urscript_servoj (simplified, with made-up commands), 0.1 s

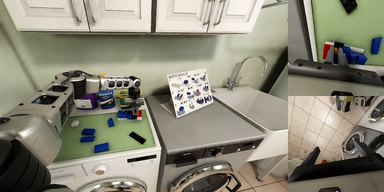R joints -10 107 31 135 -64 92 -129, 279 -292 1087, 0 0 -100, 0 100 0, 110. L joints 93 55 -108 67 98 -76 49, 516 414 915, 0 -1 -100, -60 80 0, 14. Torso joints 432. Base. Head 36 29. Camera 114 53 1332, 71 52 -48, 59 -81 0
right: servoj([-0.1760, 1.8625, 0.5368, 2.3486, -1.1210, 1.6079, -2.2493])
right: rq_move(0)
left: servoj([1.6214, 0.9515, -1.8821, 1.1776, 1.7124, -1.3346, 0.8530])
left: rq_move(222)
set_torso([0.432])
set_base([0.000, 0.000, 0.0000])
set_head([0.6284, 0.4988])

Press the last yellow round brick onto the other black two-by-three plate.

left: servoj([1.6182, 0.9504, -1.8820, 1.1768, 1.7115, -1.3317, 0.8532])
left: rq_move(254)
set_base([0.000, 0.000, 0.0001])
set_head([0.6272, 0.4989])
